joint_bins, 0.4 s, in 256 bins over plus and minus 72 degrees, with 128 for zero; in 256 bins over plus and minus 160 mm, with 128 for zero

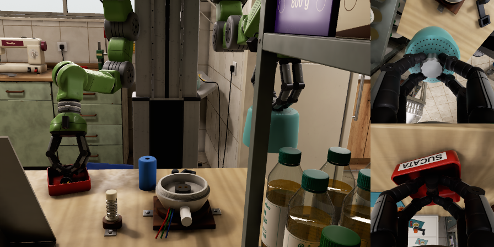R joints 21 -34 37 100 162 94 39, 431 -286 35, 44 1 -90, -3 100 0, 21, tips 18 -19 146, 18 18 146, -18 8 143, -18 -8 143. L joints 0 14 69 35 105 165 131, 581 198 252, 0 0 -100, -90 -44 0, 18, tips 19 16 146, 18 -18 146, -18 -15 146, -18 13 145. Torso joints 829. Base. Camera 1284 -79 409, -95 11 -28, 11 99 2

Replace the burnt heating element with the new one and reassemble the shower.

128 128 128 128 128 128 128 52 128 128 128 128 129 127 128 129 128 128 127 128 128 128 128 128 128 128 128 6 128 128 128 128 128 128 128 128 128 128 128 128 128 128 128 128
